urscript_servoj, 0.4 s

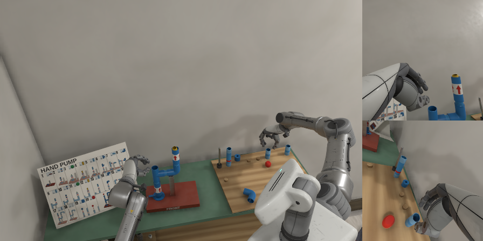R joints 57 80 -80 63 128 -35 -39, 652 -660 104, 0 1 -100, 96 28 0, 39, tips 14 23 134, 26 78 135, 7 78 135, -11 43 71. L joints 47 38 -41 98 50 -21 42, 764 30 299, 25 -76 -60, -76 23 -61, 12, tips 16 -37 134, 26 -64 135, 6 -65 135, -11 -44 71. Torso joints 720. Base. Camera -209 504 1300, 67 -46 -58, -60 -80 -6
servoj([1.0027, 1.3932, -1.3882, 1.1017, 2.2403, -0.6179, -0.6858]) # right
rq_move(160) # right
set_thumb([0.014, 0.023, 0.134]) # right
set_index([0.026, 0.078, 0.135]) # right
set_middle([0.007, 0.078, 0.135]) # right
set_ring([-0.011, 0.043, 0.071]) # right
servoj([0.8144, 0.6704, -0.7195, 1.7079, 0.8644, -0.3632, 0.7370]) # left
rq_move(226) # left
set_thumb([0.016, -0.037, 0.134]) # left
set_index([0.026, -0.064, 0.135]) # left
set_middle([0.006, -0.065, 0.135]) # left
set_ring([-0.011, -0.044, 0.071]) # left
set_torso([0.720])
set_base([0.000, 0.000, 0.0000])

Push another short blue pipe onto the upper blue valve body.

servoj([0.9920, 1.3789, -1.3902, 1.0904, 2.2286, -0.6024, -0.6809]) # right
servoj([0.8148, 0.6705, -0.7201, 1.7074, 0.8655, -0.3624, 0.7365]) # left
rq_move(225) # left
set_thumb([0.016, -0.036, 0.134]) # left
set_index([0.026, -0.065, 0.136]) # left
set_ring([-0.011, -0.044, 0.070]) # left
set_base([0.000, 0.000, 0.0003])
